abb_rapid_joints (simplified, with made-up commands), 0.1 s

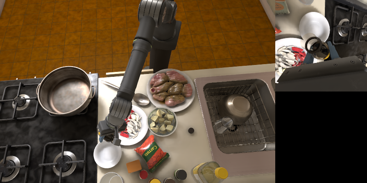R joints 3 54 47 -18 54 145, 819 -96 992, 41 -27 -87, 52 -71 47, 45. Camera 929 104 1830, -40 -14 -91, -27 96 -3
MoveAbsJ [3.0,53.8,47.2,-17.6,54.2,145.3], v10, fine, tool0;
g_MoveTo 44.5;

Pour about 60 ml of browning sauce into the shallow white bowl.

MoveAbsJ [4.0,58.4,41.0,-27.0,58.5,149.0], v400, fine, tool0;
g_MoveTo 42.0;
